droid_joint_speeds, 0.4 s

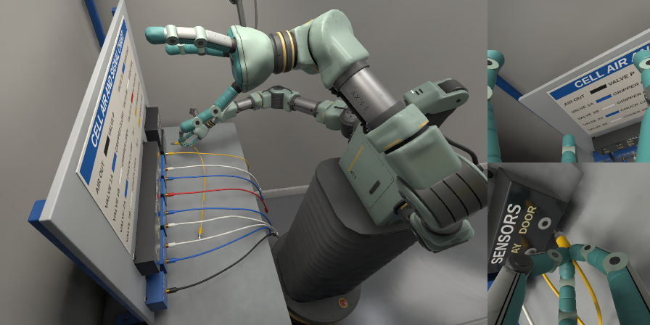R joints 63 60 -65 82 69 -50 -139, 683 -462 931, 76 0 -65, -65 1 -76, 0, tips 0 -6 144, 9 3 146, -8 2 145. L joints 139 11 -95 67 -139 82 -51, 655 40 1536, 98 0 -17, 0 -100 0, 142, tips 0 82 147, 71 -41 147, -71 -41 147. Torso joints 360. Base. Camera 639 403 1732, -19 -65 -74, -98 20 8

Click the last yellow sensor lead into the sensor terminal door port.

[-0.11, -0.01, 0.04, -0.13, -0.05, 0.46, -0.40, 1.00, 0.000, 0.000, 0.000, 0.000, 0.000, 0.000, 0.000, 0.000, 0.000, 0.00, 0.00, 0.00, 0.00, 0.00, 0.00, 0.00, 0.00, 0.000, 0.000, 0.000, 0.000, 0.000, 0.000, 0.000, 0.000, 0.000, 0.000, 0.000, 0.000, 0.000]
